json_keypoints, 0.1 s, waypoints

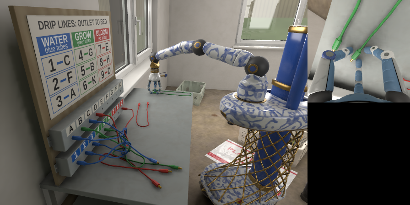R 502 -461 15, 0 1 -100, 29 96 1, 32, tips 0 -24 147, 21 12 147, -21 12 146. Base. Camera 755 881 529, -17 -90 -40, -98 18 0
{"arm": {"points": [502.6, -462.3, 135.3, 494.8, -486.1, 15.0, 510.0, -436.1, 15.5], "thumb": [0.0, -24.2, 146.8], "index": [21.2, 11.9, 146.6], "middle": [-20.8, 11.9, 146.4]}, "base": [0.0, 0.0, 0.000]}

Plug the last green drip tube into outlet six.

{"arm": {"points": [501.5, -461.2, 131.6, 495.0, -486.2, 11.5, 510.1, -436.1, 11.6], "thumb": [0.0, -24.5, 146.9], "index": [21.0, 11.7, 146.6], "middle": [-20.9, 11.9, 146.4]}, "base": [0.4, 0.6, 0.000]}
